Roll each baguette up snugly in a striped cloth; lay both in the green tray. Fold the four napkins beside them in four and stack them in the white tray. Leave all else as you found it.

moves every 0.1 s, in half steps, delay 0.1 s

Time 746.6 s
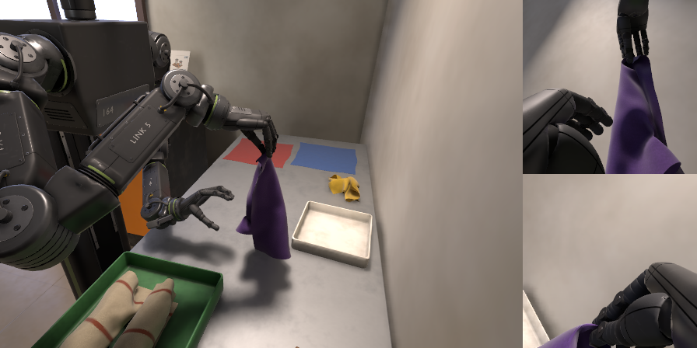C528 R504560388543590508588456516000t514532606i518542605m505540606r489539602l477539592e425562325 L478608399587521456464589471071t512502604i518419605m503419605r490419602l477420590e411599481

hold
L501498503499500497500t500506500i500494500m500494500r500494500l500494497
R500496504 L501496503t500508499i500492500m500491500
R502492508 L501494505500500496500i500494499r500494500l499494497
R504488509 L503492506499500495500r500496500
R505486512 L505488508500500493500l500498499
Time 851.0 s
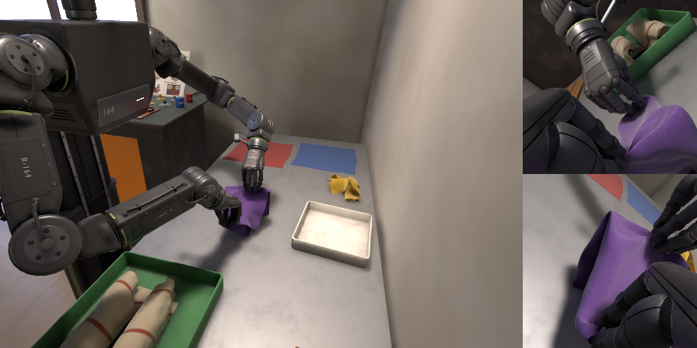C528 R477626416502600504553496584000t511531606i517542606m502539606r489538602l476540592e413584341 L492613440496598482520518596000t512473605i517460605m505460606r489462602l477460592e461564532

R484448504504496498500 L486462520508500498500
R484450504504496498500 L489464519508500498500
R486458504504496498500 L488468516507500500500
R487466502 L492472514507500500500
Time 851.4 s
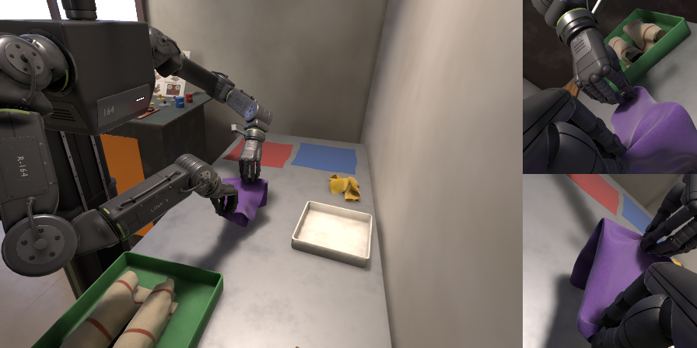C528 R475618417504600506551493585000t511531606i517543606m502539606r489538602l476540592e413583339 L490607444498599487520514597000t513472605i518459605m505460606r489462602l477460592e461560535

R490474501 L494480510
R493482500500498500500 L495486509
R496490500
L498494503
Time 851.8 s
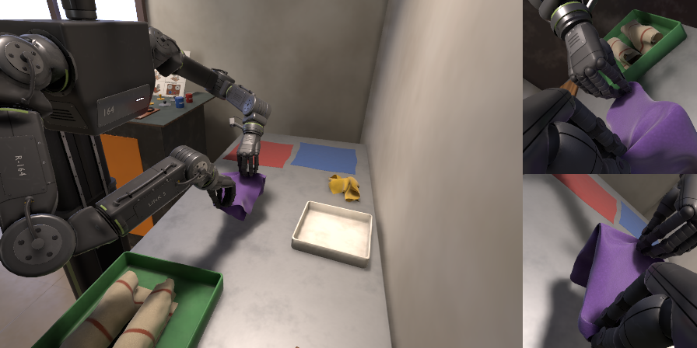C528 R474613418504600507550491586000t511531606i517543606m502539606r489538602l476540592e414582338 L489604445498599489520511597000t513472605i518459605m505460606r489462602l477460592e461558536

R497498498
hold
hold
hold
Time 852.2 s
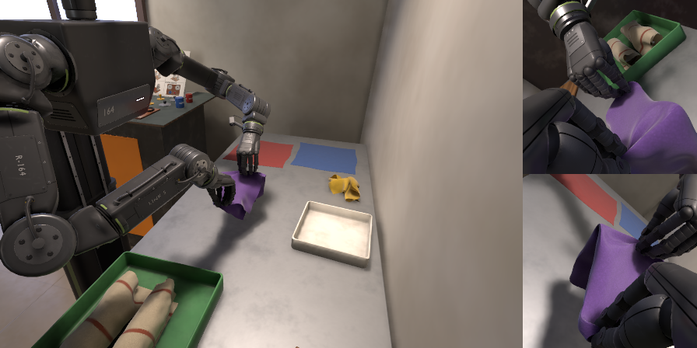C528 R474612418504600507550491586000t511531606i517543606m502539606r489538602l476540592e414582338 L489603446498599489520511597000t513472605i518459605m505460606r489462602l477460592e461557537

hold
hold
hold
hold
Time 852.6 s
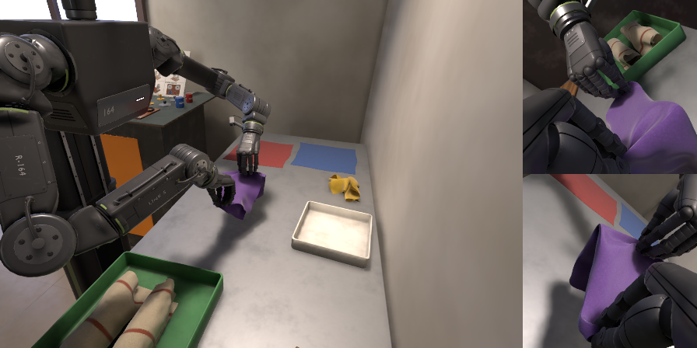C528 R474612418504600507550491586000t511531606i517543606m502539606r489538602l476540592e414582338 L489603446498599489520511597000t513472605i518459605m505460606r489462602l477460592e461557537

hold
hold
hold
R497500501 L500498504
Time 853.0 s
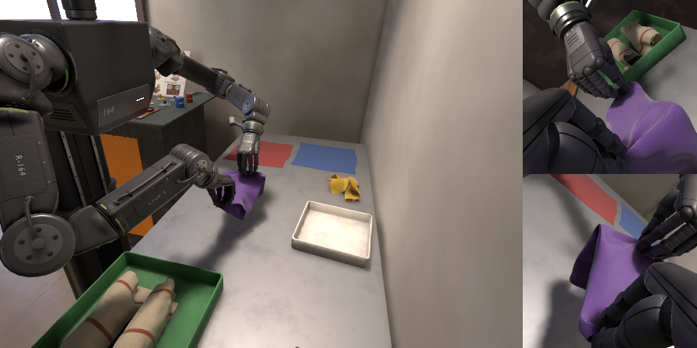C528 R474612418504600507550491586000t511531606i517543606m502539606r489538602l476540592e414582338 L489603446498599489520511597000t513472605i518459605m505460606r489462602l477460592e461557537

R499500506500498500500 L499500509501498498500
R501500514 L499500518503496499500
R500500523 L500502528503494499500
R501500533497496501500 L499502537503492499500
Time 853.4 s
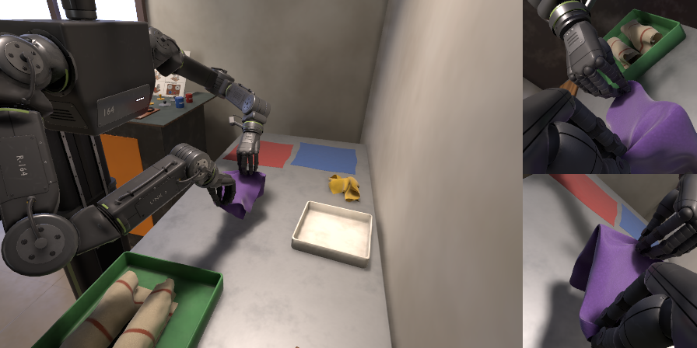C528 R474612419504600508549491586000t511531606i517543606m502539606r489538602l476540592e415582339 L489603447498599490519510598000t513472605i518459605m505460606r489462602l477460592e461557538

R503500541 L499502546504490500500
R505500547497494501500 L499504553504488500500
R505500551497494501500 L500504556504488500500
R505500551497494501500 L500504556505488499500
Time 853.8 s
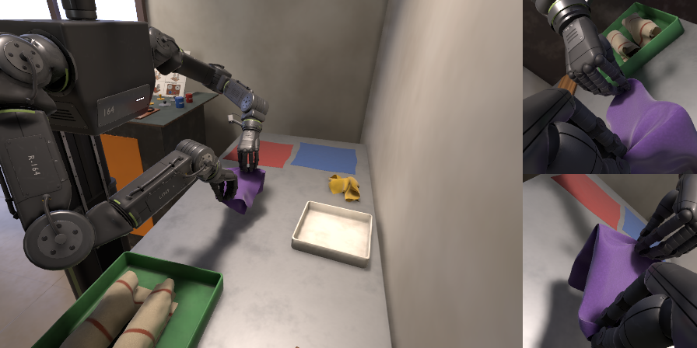C528 R475612426504600507548492588000t511531606i517543606m502539606r489538602l476540592e419584344 L489604454498600492514509599000t513472605i518459605m505460606r489462602l477460592e457553542

R505500554497494501500 L500504556505488499500
R506502550497494501500 L498504555505486499500
R505502547497494501500 L497506552504486500500
R505506535500494500500 L497510540504486500500
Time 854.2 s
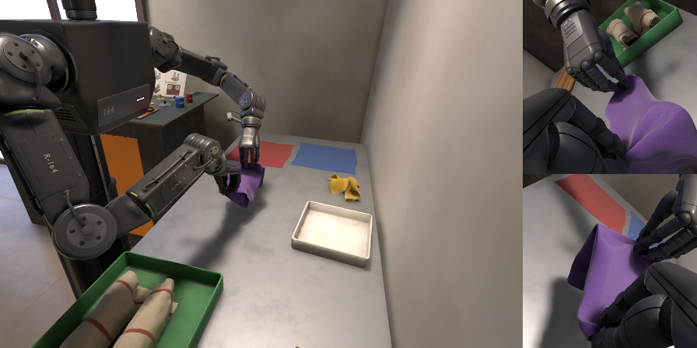C528 R476612435503600505545494589000t511531606i517543606m502539606r489538602l476540592e424585352 L489605463499600494507506600000t513472605i518459605m505460606r489461602l477460592e453546548

R505510524500492500500 L495516527503484499500
R506516506500492500500 L493522512503484499500
R505522491500490500500 L491528499503482499500
R507528476500490500500 L489532484503482499500
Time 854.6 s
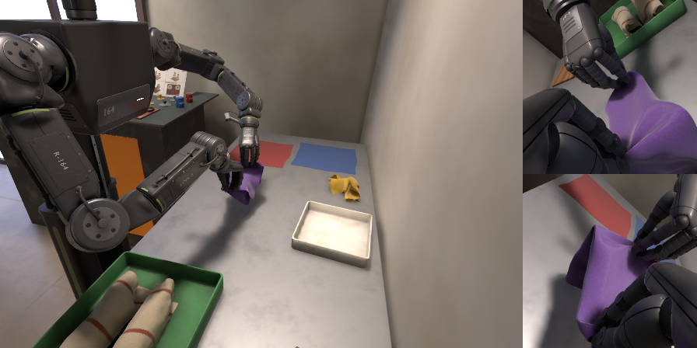C528 R477614440502600505541494591000t511531606i517543606m502539606r489538602l476540592e427586356 L489608468500600495498505600000t513472605i518459605m505460606r489461603l477460592e450542551

R506532466500488500500 L486536473501480498500
R507534457498488499500 L485538466500480500500
R508534456498488499500 L485540463500478500500
R509536454500488500500 L485540463500478500500
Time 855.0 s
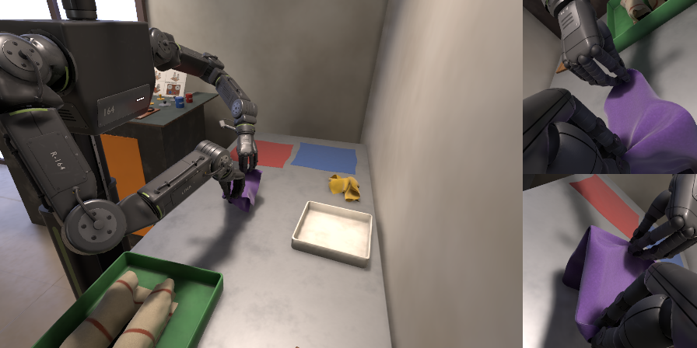C528 R479619435502600505535494593000t511531606i517543606m502539606r489538602l476540592e426585353 L487613465500600496487504599000t513472605i518459605m505459606r489461603l477460592e450546549

R508534456500488500500 L486540461501478498500
R510534455500488500500 L486540461501478498500
R514534457500486500500 L488540461500478500500e498550476
R518532457500486500500 L492538463500478500500
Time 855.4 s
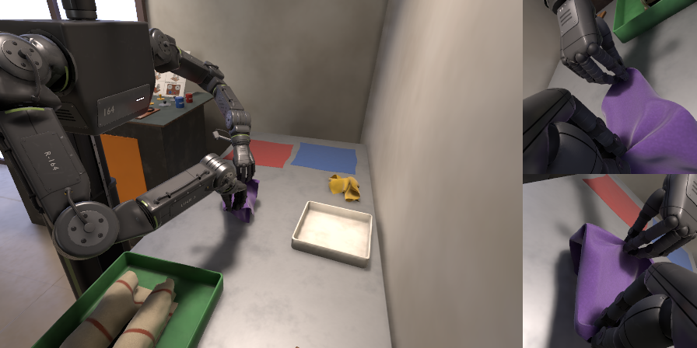C528 R480625428501600505529495596000t511531606i517543606m502539606r489538602l476540592e425583348 L485620459501600497475504597000t513472605i518460605m505459606r489461603l477460592e449554546

R520532458500486500500i499484493 L495538462500476500500
R524530459500484500500 L496538460501474498500
R526528460498484499500 L497538461501474498500
R528526461498484499500 L500536461501474498500
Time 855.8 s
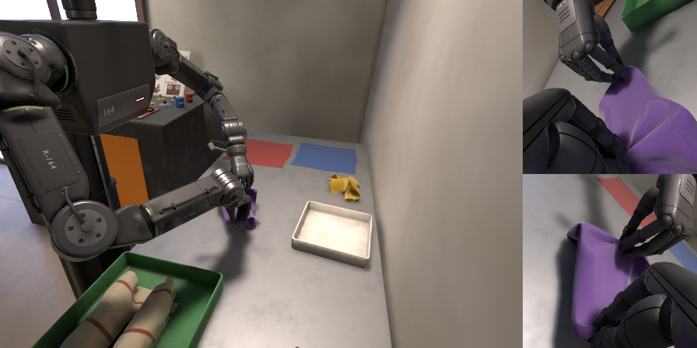C528 R484630422501600505520495598000t512531606i518542606m502539606r489538602l476540592e426581347 L485627453501600497462504593000t512472605i518460605m505459606r489461603l477460592e448563542

R528526461498484499500 L500534461500474500500
R531524460501486498500t504531486 L501532459500474500500
R531522460501486498500 L504530458500476500500
R531520460500488500500 L507526457501478498500
